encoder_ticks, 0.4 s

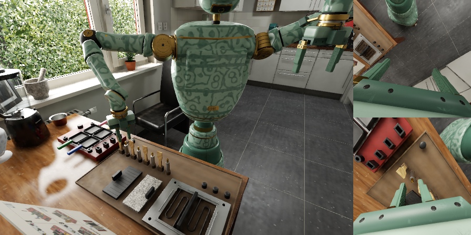R joints 29 101 -65 129 86 -60 29, 245 -441 117, 0 0 -100, -41 91 0, 32. L joints 141 49 -111 110 159 -114 94, 404 232 454, 0 0 -100, 0 100 0, 110. Torso joints 357. Base. Camera 925 -272 595, -87 9 -49, 11 99 0
2378,3201,1304,3514,3023,1366,2382,32,3652,2604,781,3300,3857,747,3123,110,357,0,0,2048

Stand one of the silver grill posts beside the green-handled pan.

2358,3153,1285,3476,2968,1386,2395,32,3652,2604,781,3300,3858,747,3123,110,357,0,0,2048
